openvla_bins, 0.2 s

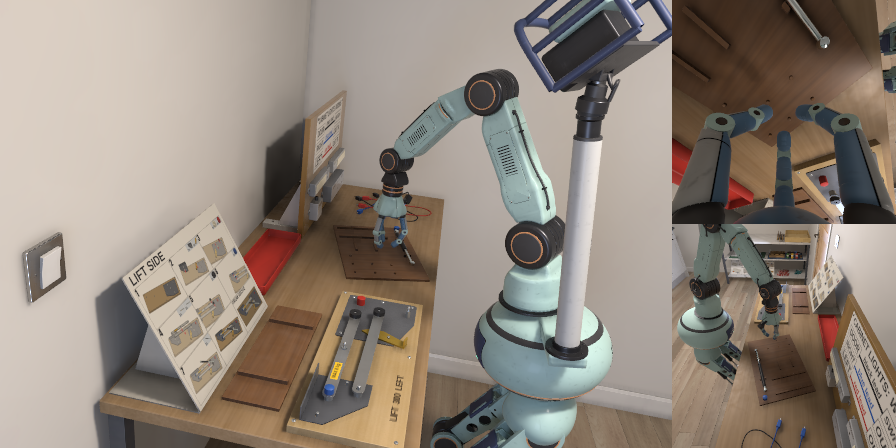R 148 52 1743, -9 92 37, 33 38 -87, 32, tips 0 -24 147, 21 12 147, -21 12 147. Base. Camera 784, 9 -92 -38

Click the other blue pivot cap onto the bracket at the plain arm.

138 115 163 128 134 130 58 128 128 128 128 128 128 128 128 128 128 128 128
